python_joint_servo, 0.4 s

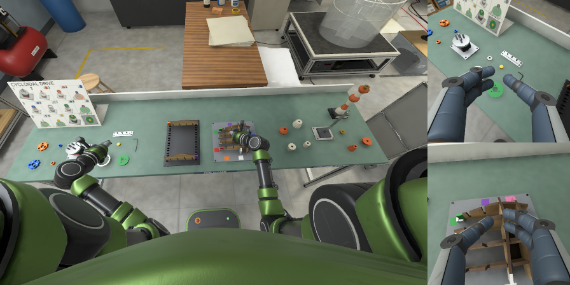R joints 1 -8 102 44 -54 59, 584 -180 135, 76 -12 -64, -8 -99 8, 13, tips 0 -16 145, 12 14 146, -12 14 147. L joints 51 -8 121 52 -81 61, 458 506 255, 63 44 -64, 57 -82 0, 13, tips 0 15 145, 12 -14 146, -12 -14 146. Torso joints 834. Base. Camera 97 -3 921, 46 -3 -89, -6 -100 0
right.servo_j([0.013, -0.145, 1.780, 0.764, -0.936, 1.036])
right.gripper.move(0.013)
right.move_thumb(0.000, -0.016, 0.145)
right.move_index(0.012, 0.014, 0.146)
right.move_middle(-0.012, 0.014, 0.147)
left.servo_j([0.897, -0.142, 2.118, 0.916, -1.416, 1.073])
left.gripper.move(0.013)
left.move_thumb(0.000, 0.015, 0.145)
left.move_index(0.012, -0.014, 0.146)
left.move_middle(-0.012, -0.014, 0.146)
torso.move(0.834)
base.move(0.000, 0.000, 0.000)

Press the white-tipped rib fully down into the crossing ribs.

right.servo_j([0.011, -0.138, 1.736, 0.784, -0.908, 1.004])
right.move_middle(-0.012, 0.015, 0.147)
left.servo_j([0.894, -0.141, 2.117, 0.914, -1.414, 1.074])
left.move_thumb(0.000, 0.016, 0.145)
